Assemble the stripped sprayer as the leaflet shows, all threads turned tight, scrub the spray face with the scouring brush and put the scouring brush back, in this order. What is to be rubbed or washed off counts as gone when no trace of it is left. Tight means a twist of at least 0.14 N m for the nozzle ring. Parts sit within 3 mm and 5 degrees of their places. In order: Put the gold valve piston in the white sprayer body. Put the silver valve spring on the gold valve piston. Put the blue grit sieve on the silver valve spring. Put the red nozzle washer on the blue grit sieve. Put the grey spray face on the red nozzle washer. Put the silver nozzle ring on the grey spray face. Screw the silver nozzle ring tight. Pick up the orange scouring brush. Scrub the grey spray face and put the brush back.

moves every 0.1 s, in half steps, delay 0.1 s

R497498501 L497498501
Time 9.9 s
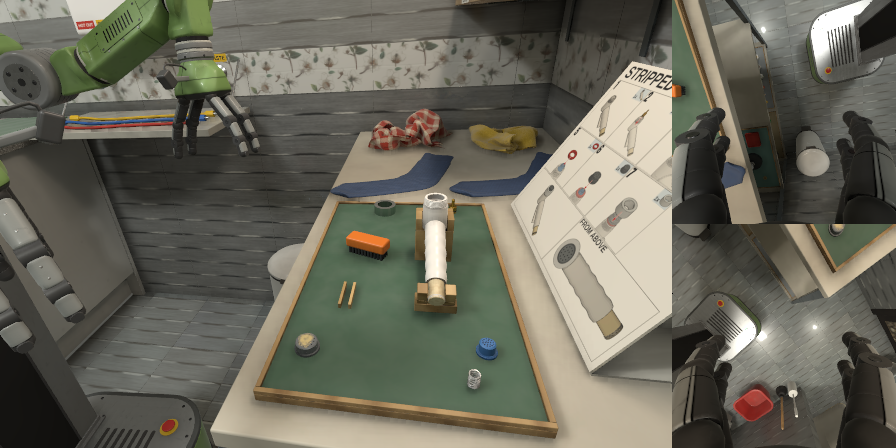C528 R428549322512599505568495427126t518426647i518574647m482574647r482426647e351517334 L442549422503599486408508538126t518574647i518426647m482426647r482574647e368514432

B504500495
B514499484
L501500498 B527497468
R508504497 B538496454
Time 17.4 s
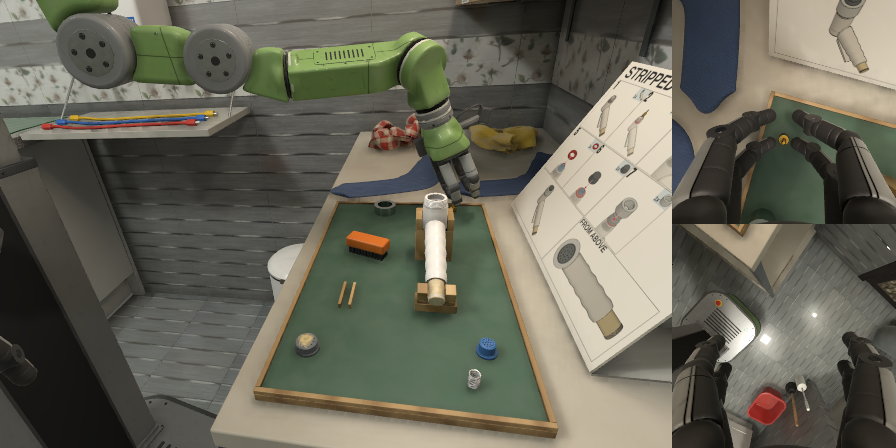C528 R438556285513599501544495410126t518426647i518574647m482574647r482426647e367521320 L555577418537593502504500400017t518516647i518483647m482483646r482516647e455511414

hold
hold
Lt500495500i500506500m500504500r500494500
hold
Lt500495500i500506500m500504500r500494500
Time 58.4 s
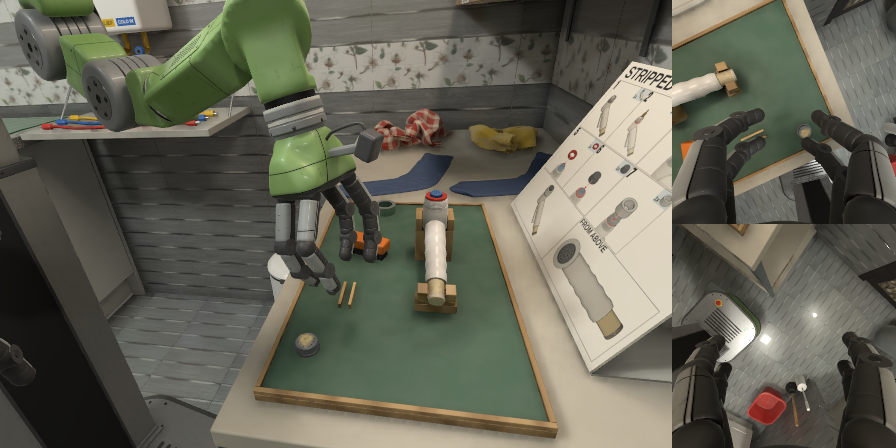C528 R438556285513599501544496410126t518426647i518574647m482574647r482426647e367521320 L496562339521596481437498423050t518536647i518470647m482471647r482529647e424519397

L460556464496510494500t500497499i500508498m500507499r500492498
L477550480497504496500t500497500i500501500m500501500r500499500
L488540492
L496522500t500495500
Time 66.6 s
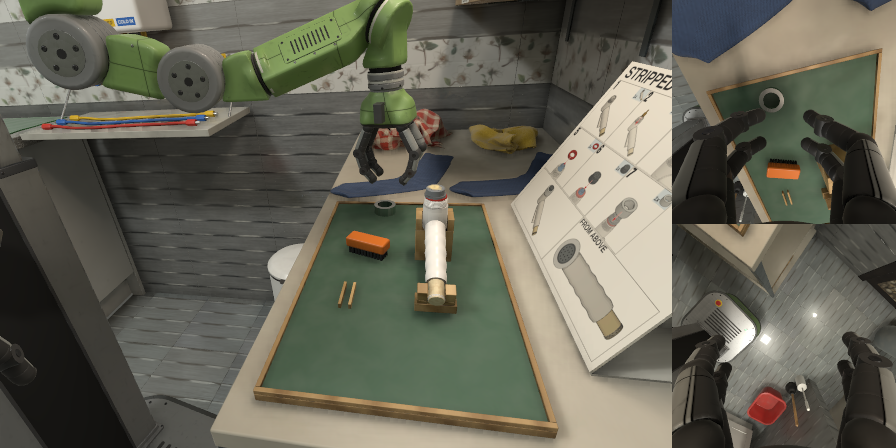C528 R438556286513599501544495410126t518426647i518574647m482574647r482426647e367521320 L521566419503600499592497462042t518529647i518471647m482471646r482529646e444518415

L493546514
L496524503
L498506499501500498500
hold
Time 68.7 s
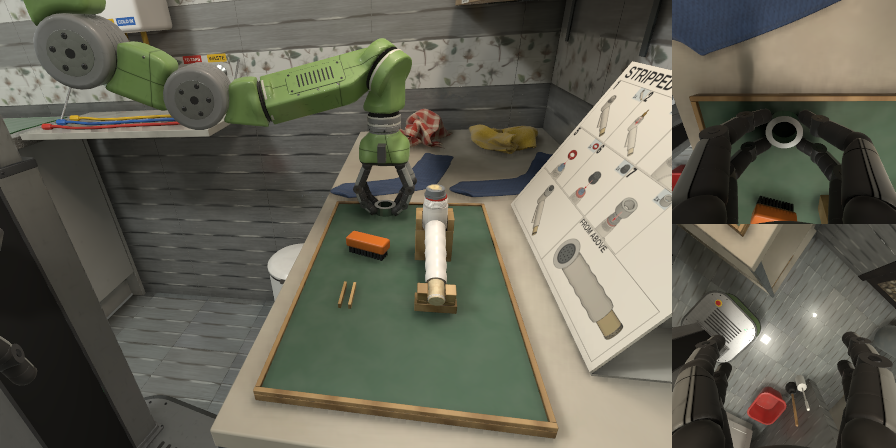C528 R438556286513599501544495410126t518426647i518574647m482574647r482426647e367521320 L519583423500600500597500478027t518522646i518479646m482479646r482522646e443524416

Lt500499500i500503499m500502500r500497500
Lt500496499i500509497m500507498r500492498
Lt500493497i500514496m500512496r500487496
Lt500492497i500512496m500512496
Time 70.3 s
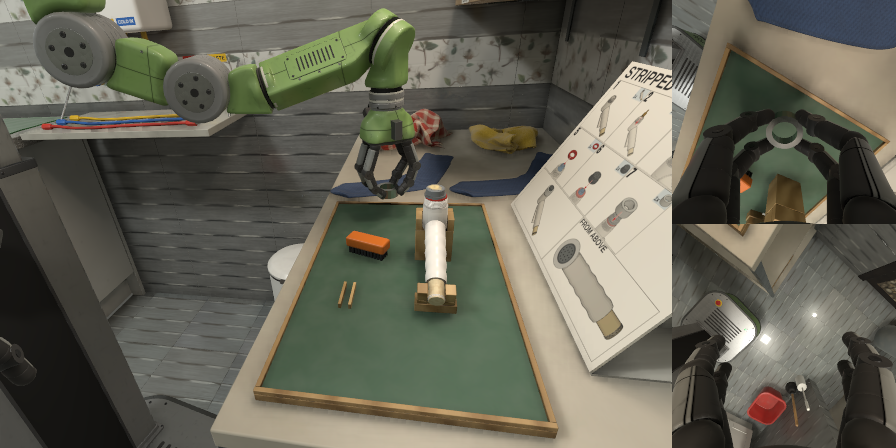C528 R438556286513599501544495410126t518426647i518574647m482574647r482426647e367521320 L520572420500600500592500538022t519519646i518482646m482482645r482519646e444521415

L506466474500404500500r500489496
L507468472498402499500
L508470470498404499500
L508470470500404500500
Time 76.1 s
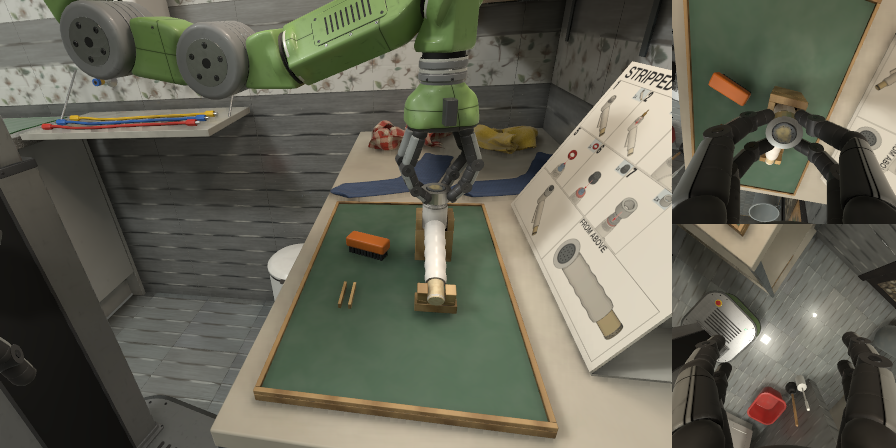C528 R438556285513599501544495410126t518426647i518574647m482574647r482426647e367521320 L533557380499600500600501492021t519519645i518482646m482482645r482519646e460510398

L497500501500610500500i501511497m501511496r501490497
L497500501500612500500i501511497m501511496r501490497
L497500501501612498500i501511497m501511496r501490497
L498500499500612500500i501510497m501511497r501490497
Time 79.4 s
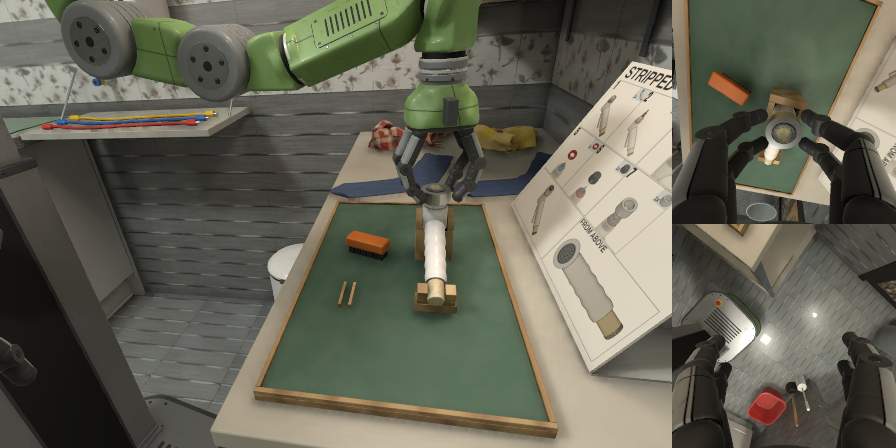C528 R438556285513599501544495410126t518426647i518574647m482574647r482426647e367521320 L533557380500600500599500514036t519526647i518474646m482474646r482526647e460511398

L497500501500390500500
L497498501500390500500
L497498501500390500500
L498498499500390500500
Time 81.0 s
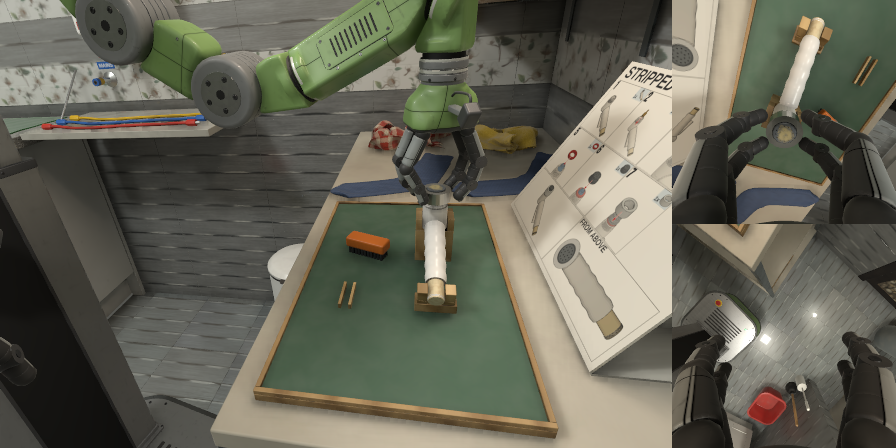C528 R438556285513599501544495410126t518426647i518574647m482574647r482426647e367521320 L533557380500600500403500476036t519526647i518474646m482474646r482526647e462520397

L497498501500414500500
L497498501500456500500
hold
hold
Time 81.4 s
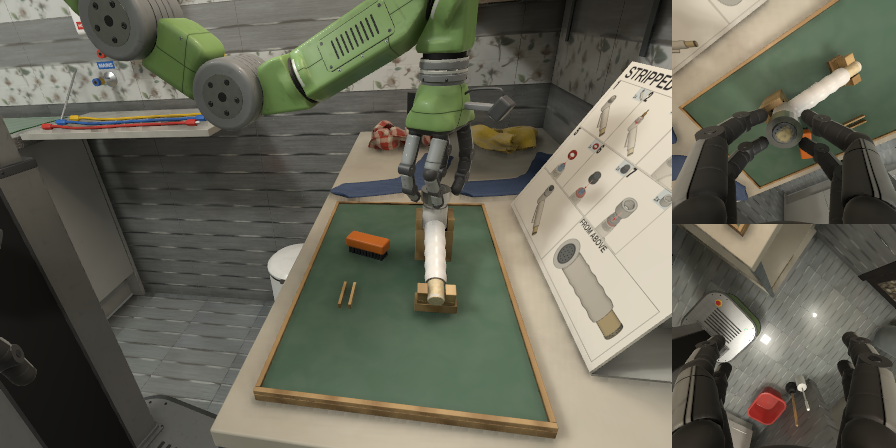C528 R438556285513599501544495410126t518426647i518574647m482574647r482426647e367521320 L533558380499600500432500426036t519526647i518474646m482474646r482526647e463521397

Lt500495500i500504500m500505500r500495500
hold
Lt500495500i500504500r500495500
Lt500496500i500504500m500505500r500495500
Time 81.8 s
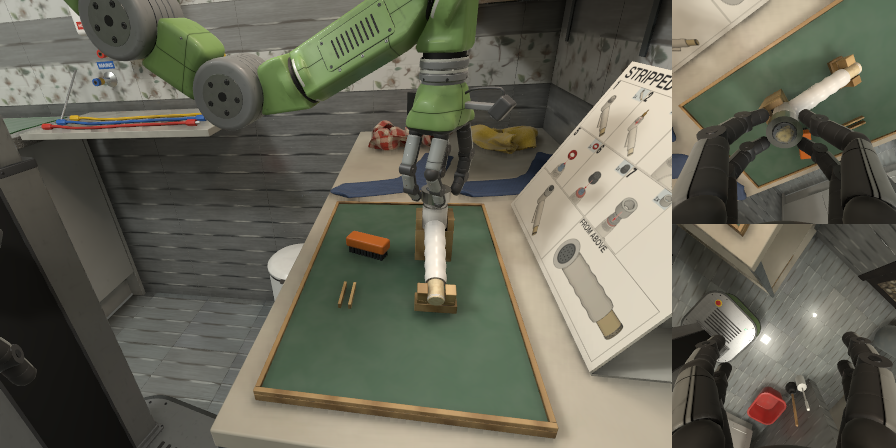C528 R438556285513599501544495410126t518426647i518574647m482574647r482426647e367521320 L533557380500600500433500426030t519522647i518476646m482477646r482523647e463521397

Lt499500500i500504500
Lt500498499i500502499m500503499r500497499
Lt500494498i500507498m500508497r500492497
Lt500490496i500511496m500512495r500487495
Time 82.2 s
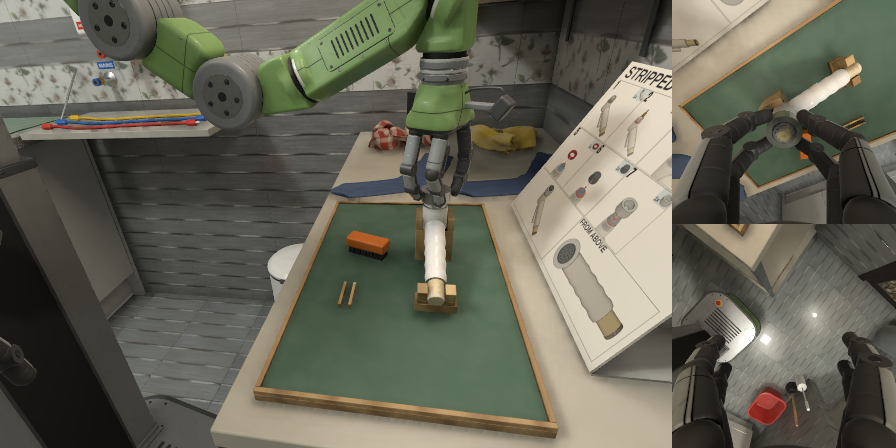C528 R438556285513599501544495410126t518426647i518574647m482574647r482426647e367521320 L533558380499600500432500426025t519520646i518480646m482480646r482520647e463521397

Lt500492498i500508498m500509497r500490497
hold
Li500508497m500509497r500491497
Li500509497
Lm500510497r500490497
L497498501501522498500t499493497
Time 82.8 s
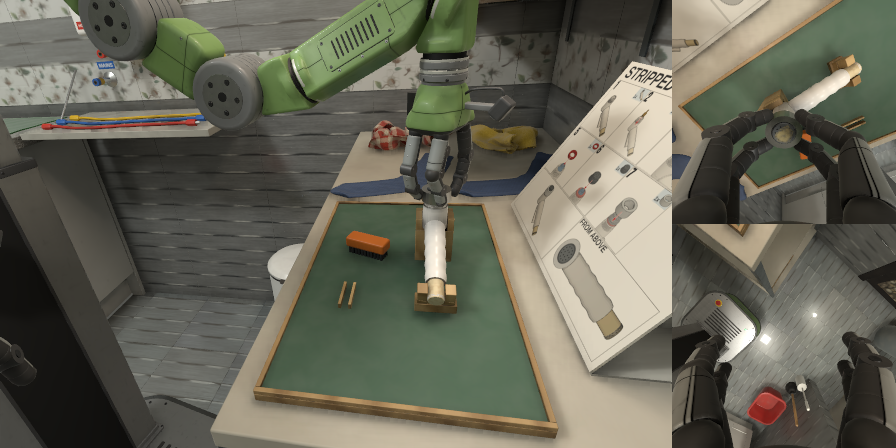C528 R438556285513599501544495410126t518426647i518574647m482574647r482426647e367521320 L533558380500600500432500426023t519519646i518480646m482481646r482519646e463521397

L497498501501566498500i500510497r500489496
L497498501500598500500m500510497
L497500501500610500500t500492497i500511496m500512496r500488496
L497500501500610500500t500491497i500513496m500513496r500487496
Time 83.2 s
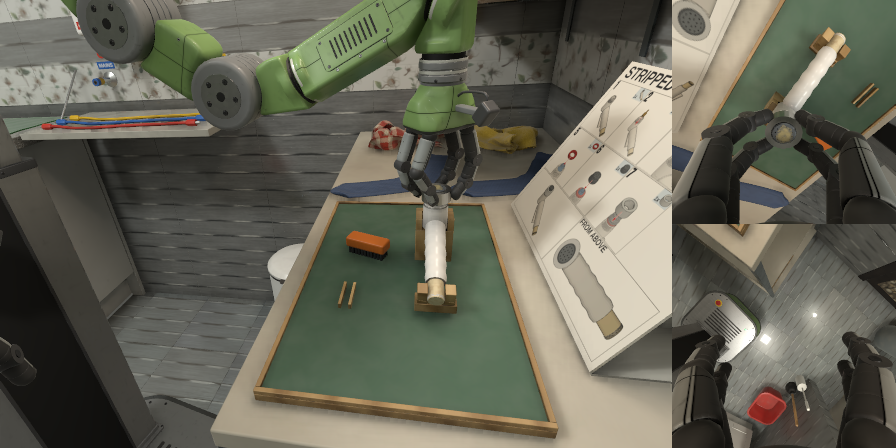C528 R438556285513599501544495410126t518426647i518574647m482574647r482426647e367521320 L533558380500600500405500468023t519519646i518480646m482481646r482519646e462520397

L497500501500610500500
L497498501500610500500m500513495
L497498501500612500500r500487495
L497500501500610500500
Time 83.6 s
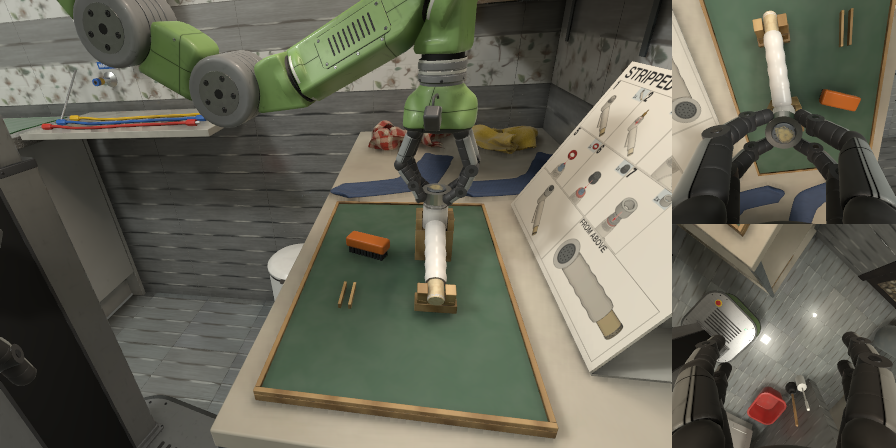C528 R438556285513599501544495410126t518426647i518574647m482574647r482426647e367521320 L533558380501600500411501546022t519519646i518481646m482481646r482519646e462520398

L497500501502610501500
L497498501502610501500
L497498501500612500500
L497498501500610500500
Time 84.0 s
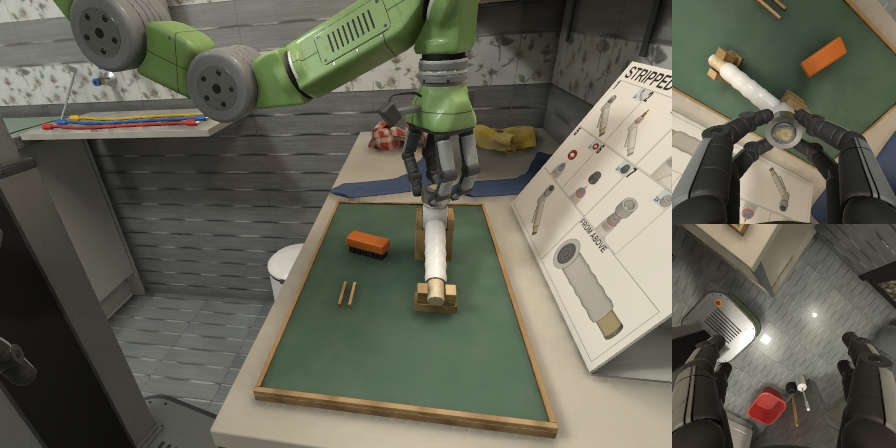C528 R438556285513599501544495410126t518426647i518574647m482574647r482426647e367521320 L533558380500600500472500596022t519519646i518480646m482481646r482518646e461518398

L497498501500610500500
L497500501500612500500
L497498501500612500500
L497498501500610500500
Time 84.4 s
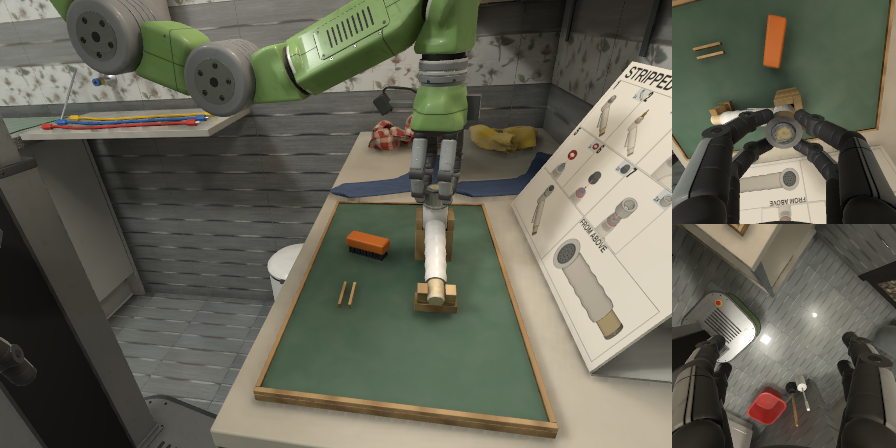C528 R438556285513599501544495410126t518426647i518574647m482574647r482426647e367521320 L533558380500600499550500587022t519519646i518480646m482481646r482518646e461516398

L497500501500610500500
L497500501500610500500
L497498501500610500500
L497498501501610498500
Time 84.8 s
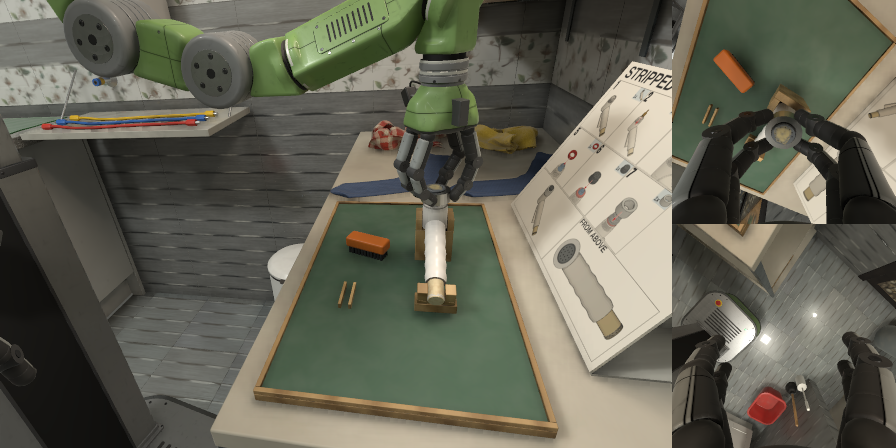C528 R438556285513599501544495410126t518426647i518574647m482574647r482426647e367521320 L533558380499600500597501525022t519518646i518480646m482481646r482518646e461513398

L497500501501612498500
L497498501500610500500
L497498501500612500500
L497500501500610500500
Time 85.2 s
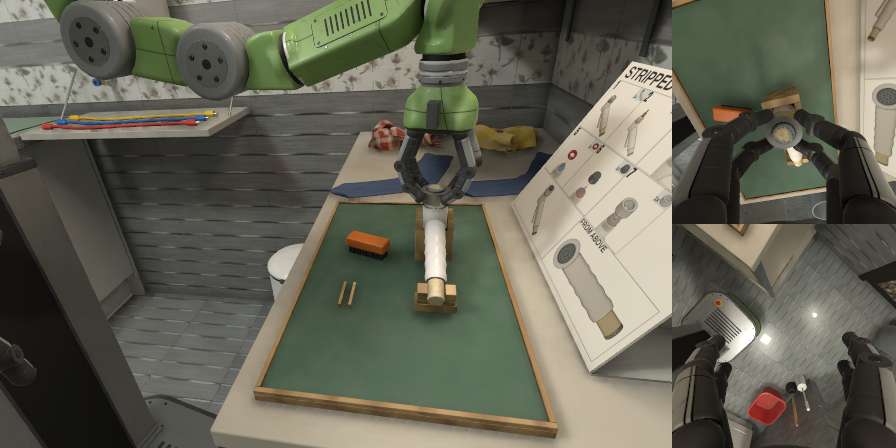C528 R438556285513599501544495410126t518426647i518574647m482574647r482426647e367521320 L533558380500600500585500447022t519519646i518480646m482481646r482518646e460510398

L497498501500610500500
L497498501500610500500
L499498502500612500500
L497498501500610500500
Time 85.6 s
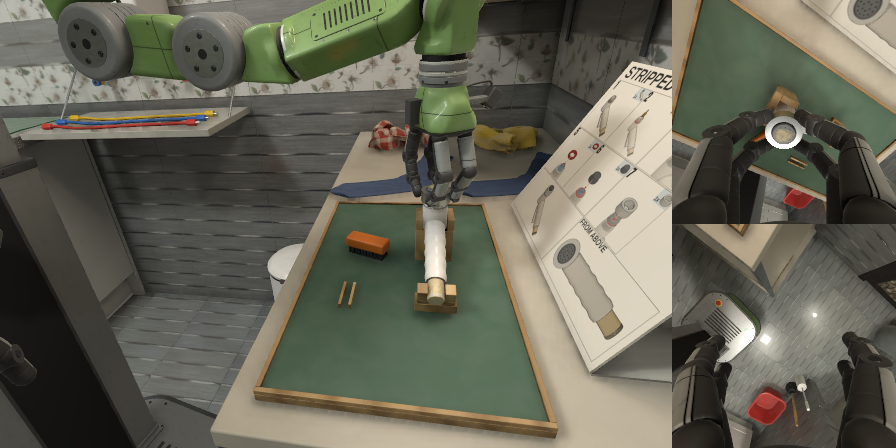C528 R438556285513599501544495410126t518426647i518574647m482574647r482426647e367521320 L533558380500600500520500402022t519519646i518480646m482481646r482518646e459507398

L497498501500610500500
L497498501500610500500
L497498501500610500500
L497498501500586500500t500496499i500507498m500506498r500494498
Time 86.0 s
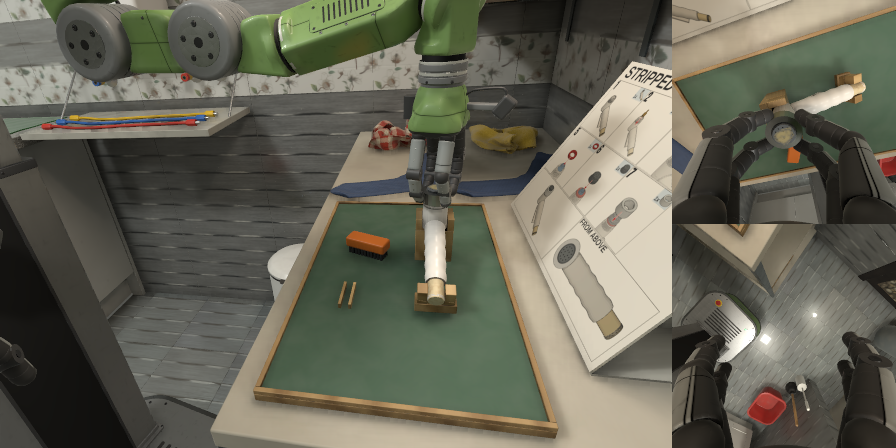C528 R438556285513599501544495410126t518426647i518574647m482574647r482426647e367521320 L533558380500600500444500417022t519519646i518480646m482481646r482518646e459504398

Lt499500500i500501500m500501500r500499500
Lt500501500i500499500m500499500r500501500
Lt500501500i500498500m500499500r500501500
Lt500502500i500498500m500498500r500502500
Lt500503500i500497500m500497500r500502500
Lt500505500i500495500m500495500r500505500
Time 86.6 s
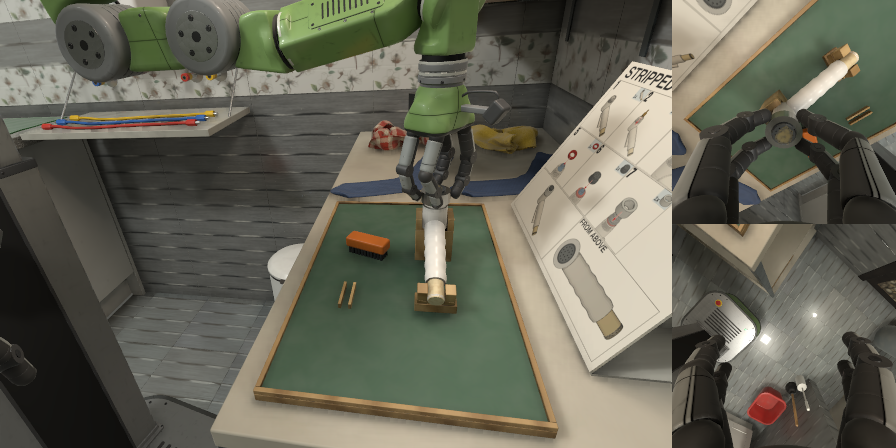C528 R438556285513599501544495410126t518426647i518574647m482574647r482426647e367521320 L533558380500600500423500436028t519521646i518478646m482478646r482521646e458502398

Li500497500
Lt499503500i500498500
L498498499500472500500
L498498499500430500500r500501500
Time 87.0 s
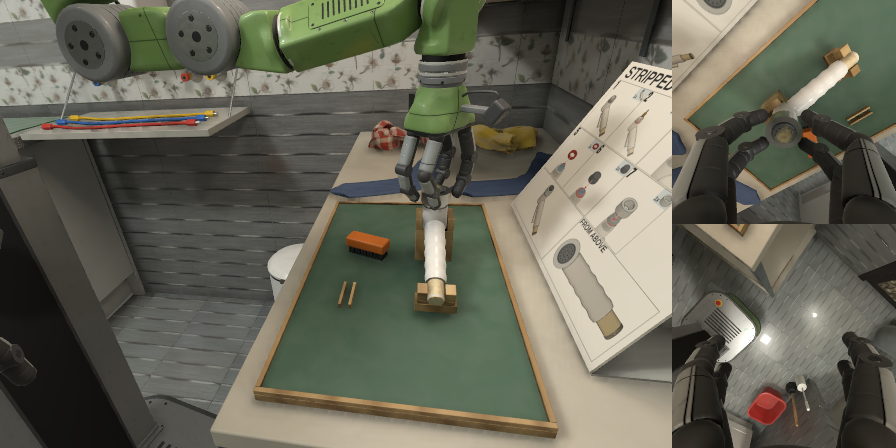C528 R438556285513599501544495410126t518426647i518574647m482574647r482426647e367521320 L533558380500600500424500434036t519526646i518474646m482474646r482526646e458502398

L497496501500400500500
L497496501500390500500
L499498502500390500500
L497500501500390500500
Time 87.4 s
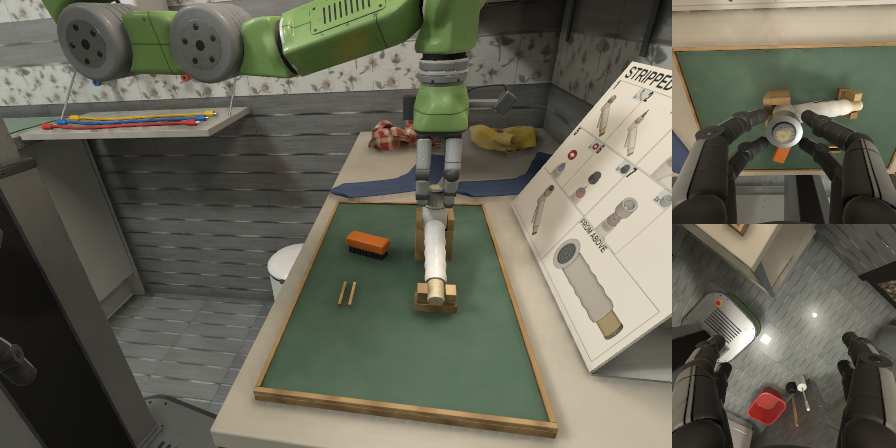C528 R438556285513599501544495410126t518426647i518574647m482574647r482426647e367521320 L533558380499600500485500401037t518526646i518474646m482474646r482526646e459504398

L497498501501390498500
L498498499501390498500
L498498499500390500500
L497498501500390500500
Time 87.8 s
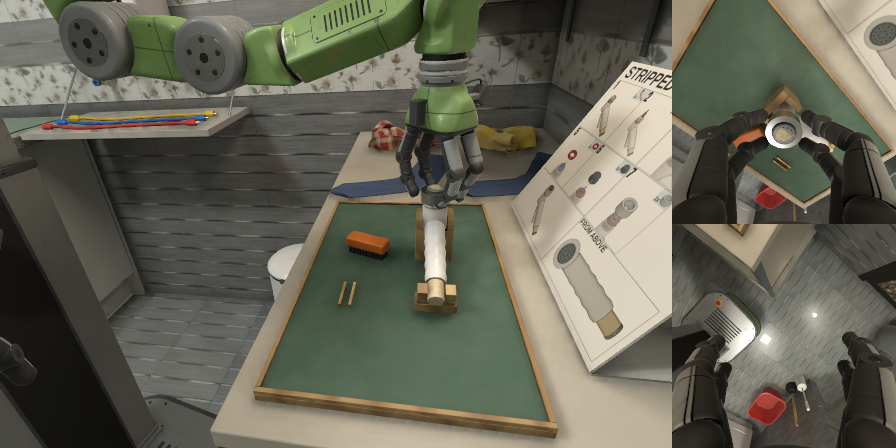C528 R438556286513599501544495410126t518426647i518574647m482574647r482426647e367521320 L533558380500600500561500421037t518526646i518474646m482474646r482526646e459508398

L497500501500390500500
L497500501500390500500
L497498501500390500500
L497498501500390500500
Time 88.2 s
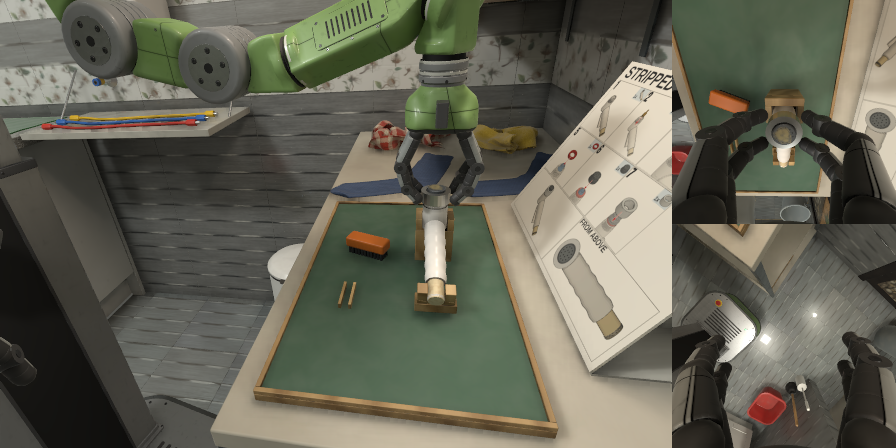C528 R438556285513599501544495410126t518426647i518574647m482574647r482426647e367521320 L533558380500600500599500489037t518526646i518474646m482474646r482526646e460511398

L498500499500390500500
L498498499500390500500
L497498501500392500500
L497498501500392500500
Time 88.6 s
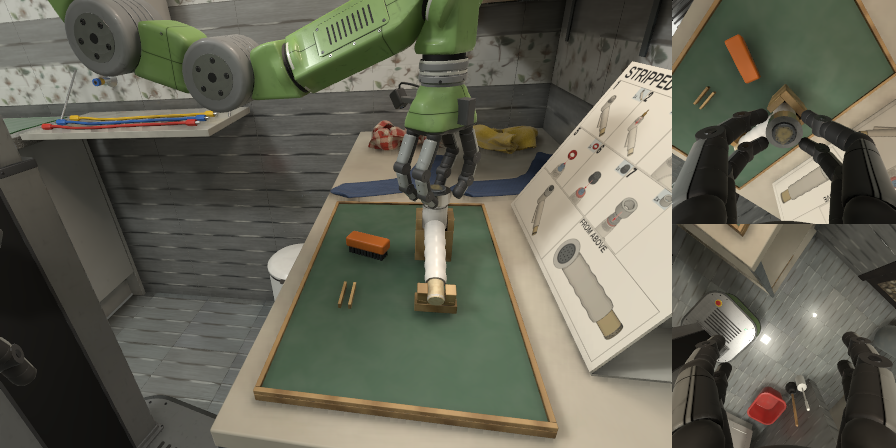C528 R438556285513599501544495410126t518426647i518574647m482574647r482426647e367521320 L533558380500600500577500564037t518526646i518474646m482474646r482526646e461514398

L497498501500390500500
L497500501500390500500
L499500502500390500500
L498498499500390500500
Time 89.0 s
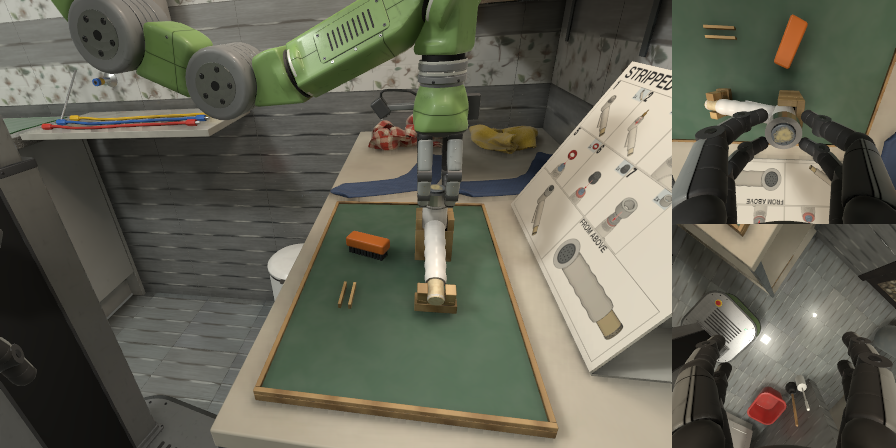C528 R438556286513599501544495410126t518426647i518574647m482574647r482426647e367521320 L533558380500600500509500600037t518526646i518474646m482474646r482526646e461517398

L497498501500390500500
L498498499500390500500
L497498501500390500500
L497498501500390500500
